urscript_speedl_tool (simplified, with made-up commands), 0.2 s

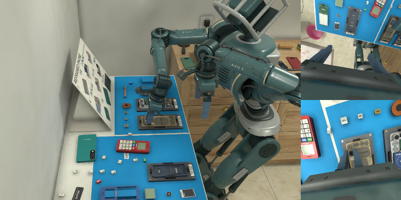R 20 991 1266, -26 97 -2, -8 -1 100, 16. L 197 712 1001, 0 100 0, -8 0 100, 110. Base. Camera 1032, 2 57 82, 100 -3 0

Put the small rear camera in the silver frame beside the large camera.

right: speedl(in_tool([-0.002, -0.006, -0.004, 0.00, 0.00, 0.00]), a=5)
right: rq_move(217)
left: speedl(in_tool([0.000, 0.000, 0.000, 0.00, 0.00, 0.00]), a=5)
left: rq_move(0)
set_base([0.000, 0.000, 0.00])
